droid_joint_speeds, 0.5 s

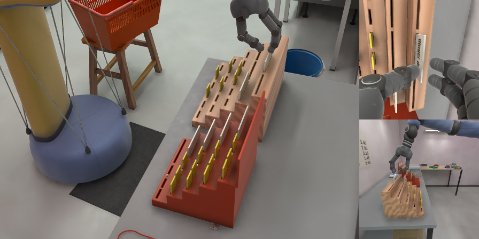R joints 108 50 -109 84 -71 -3 133, 943 -470 252, 37 -7 -93, 91 -16 37, 14, tips 0 -10 176, 15 26 179, -15 26 178. Torso joints 731. Base. Camera 938 -1643 1054, -16 71 -69, 98 18 -4

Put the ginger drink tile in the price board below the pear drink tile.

[-0.10, -0.02, 0.01, -0.02, 0.08, -0.05, 0.00, 0.91, 0.000, 0.000, 0.000, 0.000, 0.000, 0.000, 0.000, 0.000, 0.000, 0.000, 0.000, 0.000, -0.002]
